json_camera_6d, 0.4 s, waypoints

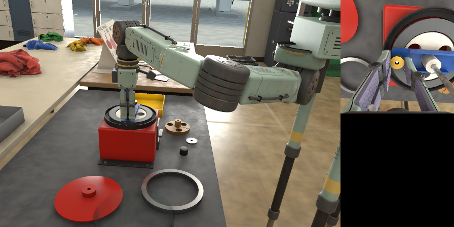R -134 -6 900, -6 91 42, -3 -42 91, 23. Base. Camera 554, 6 -91 -42
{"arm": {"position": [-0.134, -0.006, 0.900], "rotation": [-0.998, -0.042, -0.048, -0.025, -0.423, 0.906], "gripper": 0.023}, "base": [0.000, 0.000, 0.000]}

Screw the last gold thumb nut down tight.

{"arm": {"position": [-0.135, -0.007, 0.900], "rotation": [-0.651, -0.352, 0.673, 0.757, -0.236, 0.609], "gripper": 0.013}, "base": [0.000, 0.000, 0.000]}
